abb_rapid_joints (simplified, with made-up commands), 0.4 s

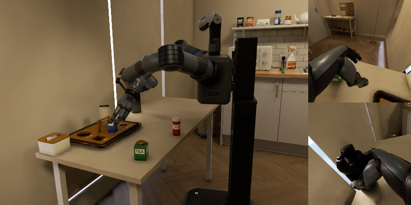R joints 102 67 -115 109 -142 85 13, 626 -315 922, 86 -8 -50, -10 -100 0, 69, tips 16 5 124, 27 90 125, 6 91 124, -13 42 57. L joints 91 91 -96 120 -122 100 -8, 488 390 924, 53 23 -82, 40 -92 0, 66, tips 16 -5 123, 27 -88 125, 6 -88 124, -13 -40 67. Torso joints 567. Base. Camera 14 1423 1269, 25 -94 -24, -97 -25 -3
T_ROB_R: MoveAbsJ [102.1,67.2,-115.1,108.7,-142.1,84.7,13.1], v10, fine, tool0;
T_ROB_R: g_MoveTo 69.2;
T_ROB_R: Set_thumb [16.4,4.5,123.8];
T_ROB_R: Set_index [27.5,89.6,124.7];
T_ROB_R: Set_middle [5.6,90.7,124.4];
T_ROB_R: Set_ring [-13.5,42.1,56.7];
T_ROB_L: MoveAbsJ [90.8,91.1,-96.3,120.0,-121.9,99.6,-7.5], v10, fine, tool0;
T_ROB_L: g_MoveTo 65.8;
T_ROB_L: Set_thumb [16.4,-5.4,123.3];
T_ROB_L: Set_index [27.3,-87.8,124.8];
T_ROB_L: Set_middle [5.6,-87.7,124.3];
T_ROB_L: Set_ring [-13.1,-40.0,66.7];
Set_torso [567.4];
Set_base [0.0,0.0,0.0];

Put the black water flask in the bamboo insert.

T_ROB_R: MoveAbsJ [107.1,70.0,-112.9,111.2,-139.0,85.5,7.5], v150, fine, tool0;
T_ROB_R: g_MoveTo 54.7;
T_ROB_R: Set_thumb [21.3,37.5,119.7];
T_ROB_R: Set_index [26.5,73.1,124.0];
T_ROB_R: Set_middle [5.6,73.2,121.7];
T_ROB_R: Set_ring [-13.5,43.1,56.7];
T_ROB_L: MoveAbsJ [90.8,91.5,-96.3,120.4,-121.9,99.4,-7.5], v10, fine, tool0;
T_ROB_L: g_MoveTo 65.9;
T_ROB_L: Set_thumb [16.5,-5.4,123.3];
T_ROB_L: Set_index [26.9,-88.1,124.1];
T_ROB_L: Set_middle [5.6,-87.8,124.3];
T_ROB_L: Set_ring [-13.3,-39.9,66.3];
Set_base [-0.2,0.0,0.0];
